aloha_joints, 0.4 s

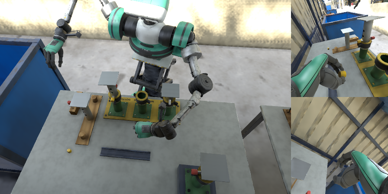R joints 31 140 -29 129 41 -1 89, 490 -371 389, 47 5 -88, 88 10 47, 31, tips 15 23 125, 24 70 125, 6 69 126, -10 40 66, -22 39 59. L joints 80 37 -57 61 111 -90 -36, 565 171 235, -41 -20 -89, -41 91 -2, 15, tips 15 -29 124, 24 -59 126, 6 -59 125, -10 -43 56, -22 -42 51. Torso joints 209. Base. Camera 942 361 1074, -53 -24 -81, -40 92 -1
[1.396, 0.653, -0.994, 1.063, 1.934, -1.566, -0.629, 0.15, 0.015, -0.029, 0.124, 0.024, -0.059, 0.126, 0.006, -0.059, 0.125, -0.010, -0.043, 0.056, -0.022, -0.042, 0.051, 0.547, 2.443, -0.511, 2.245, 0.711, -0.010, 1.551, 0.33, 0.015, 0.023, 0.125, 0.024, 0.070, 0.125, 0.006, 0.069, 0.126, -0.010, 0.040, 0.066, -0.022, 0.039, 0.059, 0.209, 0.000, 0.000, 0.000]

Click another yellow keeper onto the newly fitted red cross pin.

[1.209, 0.838, -0.951, 1.180, 2.204, -1.717, -0.644, 0.00, 0.015, -0.047, 0.119, 0.023, -0.053, 0.124, 0.006, -0.050, 0.121, -0.011, -0.043, 0.056, -0.021, -0.042, 0.051, 0.548, 2.447, -0.511, 2.245, 0.713, -0.008, 1.553, 0.33, 0.015, 0.023, 0.125, 0.024, 0.069, 0.125, 0.006, 0.069, 0.126, -0.010, 0.040, 0.065, -0.021, 0.040, 0.058, 0.208, 0.000, 0.000, 0.000]
